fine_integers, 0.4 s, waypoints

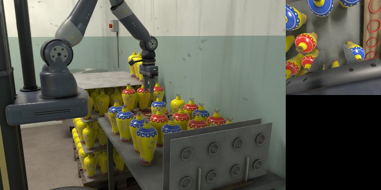R 480 51 245, 0 1 -100, -12 99 1, 48. Base. Camera 25 -1059 504, 35 91 -23, 93 -36 -1
47956,5073,24544,-1812,31347,100,4841,0,0,0

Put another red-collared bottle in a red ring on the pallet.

48078,-7384,21214,2754,31247,-24,4841,4,7,-1
